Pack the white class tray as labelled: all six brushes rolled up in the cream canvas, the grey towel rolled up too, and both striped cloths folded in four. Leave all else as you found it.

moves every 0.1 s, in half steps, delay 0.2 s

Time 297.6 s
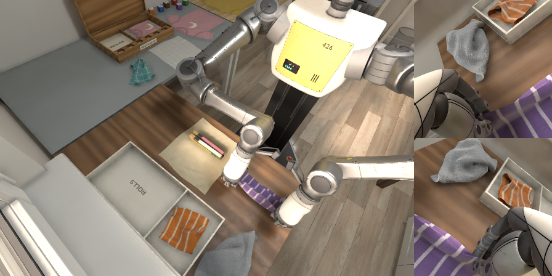C556 R536683325518596522439529426000t518546632i525561635m507563635r489557631e492632407 L571683295518596522561471574000t518453632i525439635m506438635r489444631e649574298

R489514488509500490500t501515494 L489514490511500491500t501486494e460512500
R488512492509502490500t501515494 L490512491509500490500t501486494
R490512493509502490500t501515494 L492510491509500490500t501486494
R494512494509500490500t501515494 L492510493509500490500t501486494
R495506496506500494500t501515494 L495506496506500494500t501486494
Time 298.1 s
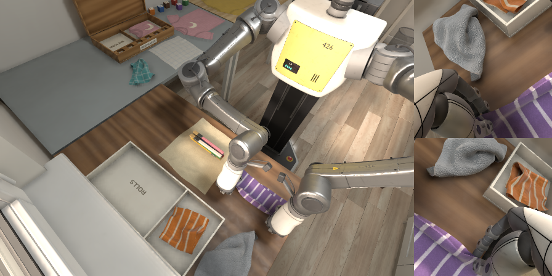C556 R533688321527591532442542430000t518546632i525561635m507563635r489557631e495632404 L568688292527591533558458570000t518453632i525439635m506438635r489444631e640576298

R497500501503500499500t501515494 Lt501486494
Rt501515494 Lt501486494
Rt501515494 Lt501486494
R499498502t501515494 Lt501486494
Rt501515494 Lt501486494
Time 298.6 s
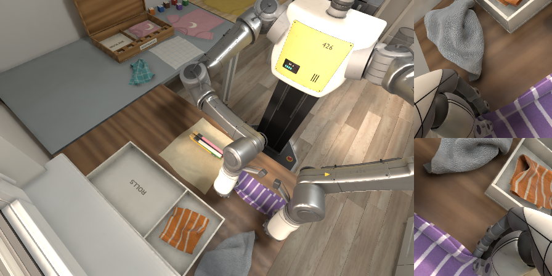C556 R532689321530588536444547432000t518546633i525561635m507563635r489557631e496632403 L568689291530588536556453568000t518453632i525439635m506438635r489444631e638577298

Rt501514494i498489496 Lt501487495r500499500
Rt500506497i499495498m500497498r500504501 Lt500495498i499505498m500502499r500495500
Rt498493501i499503500m500503500r500509500 Lt498508501i500497500m500496500r500492500
Rt498487502i500508500m500507500 Lt497515502i500492500m500492500r500492499
Rt497486502i500509500m500507500r500509500 Lt497516502i500491500r500491500
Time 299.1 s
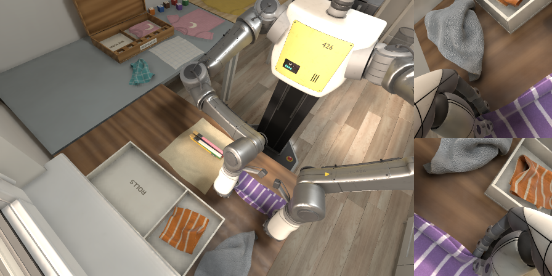C556 R532689320530588536444547432001t518545632i525561635m507563635r489559632e496632403 L568689291530588536556453568000t518454632i525438635m506438635r489441631e638577298

Rt499491501 Lt498509501i500494500
Rt500497500i500502500m500501500 Li500498500r500496501
hold
hold
Lt500499500
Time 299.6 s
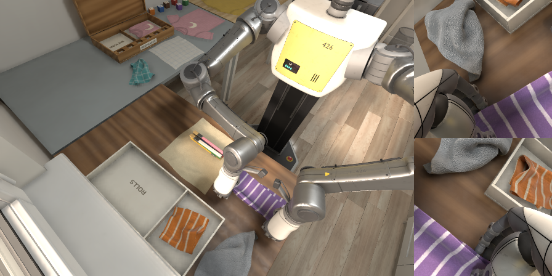C556 R532689321530588536444547432022t515532634i525570635m507570635r489570632e496632403 L568689291530588536556453568022t515468634i525430635m506430635r489430632e638577298

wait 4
R499496502
hold
hold
R494498494497500503500r500501500 L493498496497500503500t500501500r500499500
R488496486494500506500t500499500i500501500m500501500 L487496487494500506500i500499500m500499500r500498500
R486496485492500506500 L485496487492500506500
R489494488492500506500t500498500m500502500r500501500 L487494487492500506500t500502500i500498500m500498500
